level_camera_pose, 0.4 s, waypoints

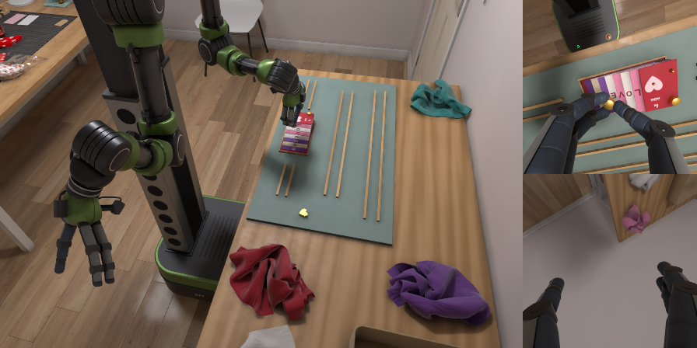R -358 630 339, -2 65 -76, 83 -41 -37, 126, tips 0 -75 146, 12 74 147, -12 74 147. L 76 878 1036, 0 100 -1, 57 1 82, 5, tips 0 13 145, 12 -10 146, -12 -7 146. Base. Camera 985, -3 74 67, 100 4 0
R411657335498565424583459463126t500500500i500500500m500500500 L519719509500600499557501582005t500500500i500500500m500500500 B500500500

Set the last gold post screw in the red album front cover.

L527722534500600500542500591000t500491497i500509496m500505498
